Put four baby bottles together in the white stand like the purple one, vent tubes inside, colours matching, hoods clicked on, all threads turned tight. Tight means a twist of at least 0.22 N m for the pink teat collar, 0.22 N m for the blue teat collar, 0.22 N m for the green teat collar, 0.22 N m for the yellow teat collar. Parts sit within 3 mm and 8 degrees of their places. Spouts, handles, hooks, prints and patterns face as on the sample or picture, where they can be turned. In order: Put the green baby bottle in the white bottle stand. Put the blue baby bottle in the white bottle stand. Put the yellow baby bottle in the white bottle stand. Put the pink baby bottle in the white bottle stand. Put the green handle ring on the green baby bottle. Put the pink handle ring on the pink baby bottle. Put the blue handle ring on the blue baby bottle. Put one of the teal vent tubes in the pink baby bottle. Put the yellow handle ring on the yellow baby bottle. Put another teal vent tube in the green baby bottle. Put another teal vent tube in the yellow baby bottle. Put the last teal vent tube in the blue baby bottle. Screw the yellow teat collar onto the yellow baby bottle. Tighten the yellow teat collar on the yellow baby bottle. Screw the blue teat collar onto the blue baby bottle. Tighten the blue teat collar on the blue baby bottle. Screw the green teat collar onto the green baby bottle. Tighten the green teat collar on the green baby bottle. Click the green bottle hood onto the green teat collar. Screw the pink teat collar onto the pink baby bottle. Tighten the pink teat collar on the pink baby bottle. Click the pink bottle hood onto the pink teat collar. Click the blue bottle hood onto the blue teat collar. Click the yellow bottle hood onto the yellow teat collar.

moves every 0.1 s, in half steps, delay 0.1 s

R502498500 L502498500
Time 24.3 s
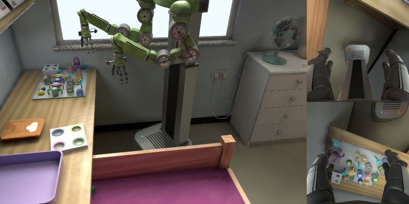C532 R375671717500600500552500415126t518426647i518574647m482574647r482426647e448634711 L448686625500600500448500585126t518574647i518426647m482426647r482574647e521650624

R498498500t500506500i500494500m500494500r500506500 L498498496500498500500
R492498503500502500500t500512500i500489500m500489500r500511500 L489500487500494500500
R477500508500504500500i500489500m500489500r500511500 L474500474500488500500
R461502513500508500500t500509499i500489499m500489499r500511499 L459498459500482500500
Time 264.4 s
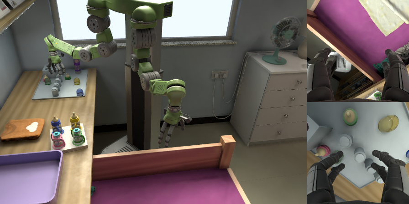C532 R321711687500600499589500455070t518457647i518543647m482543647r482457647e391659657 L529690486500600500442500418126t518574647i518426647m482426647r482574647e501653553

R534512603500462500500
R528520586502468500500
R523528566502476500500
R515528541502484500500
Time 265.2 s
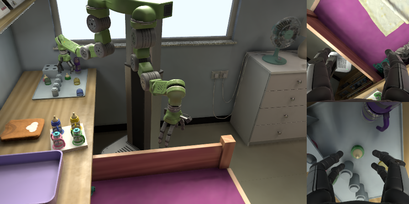C532 R329719711500600500599500485070t518457647i518543647m482543647r482457647e391659666 L529690486500600500442500418126t518574647i518426647m482426647r482574647e501653553

hold
hold
hold
R502500498
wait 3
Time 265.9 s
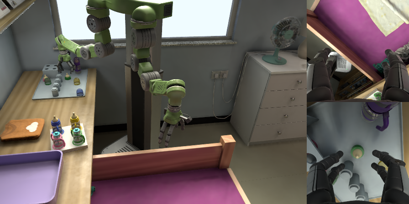C532 R329719711500600500599500485070t518457647i518543647m482543647r482457647e391659666 L529690486500600500442500418126t518574647i518426647m482426647r482574647e501653553

R500528500t500505500i500495500m500494500r500505500
R500556498t500511500i500489500m500489500r500511500
R500564498t500512500i500488500m500488500r500512500
R498556500t500512500i500488500m500488500r500512500
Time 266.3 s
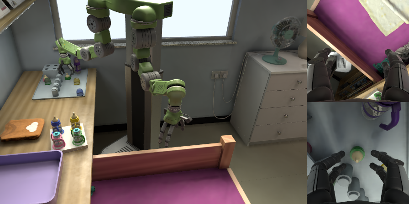C532 R329727711501600500599499484057t518464647i518537647m482537647r482463647e391661666 L529690486500600500442500418126t518574647i518426647m482426647r482574647e501653553

R500538500t500513500i500487500m500488500r500512500
R500518500t500513500i500487500m500488500r500513500
Rt500506500i500488500m500488500r500512500
Rt500500499i500499499m500500499r500502499
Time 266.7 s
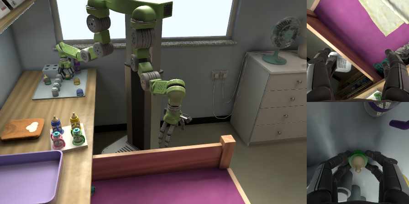C532 R329733711500600500599500484033t519477648i518526648m482525647r482476647e391664666 L529690486500600500442500418126t518574647i518426647m482426647r482574647e501653553

Rt500506498i500491497m500493498r500506498
Rt500512496i500486495m500487495r500513495
Rm500487496
hold
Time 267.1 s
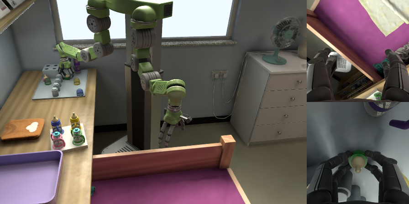C532 R329734711500600500599500484031t519478647i518525647m482524647r482477647e391664666 L529690486500600500442500418126t518574647i518426647m482426647r482574647e501653553

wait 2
R502494502
R502488502
R500478500
R500470500
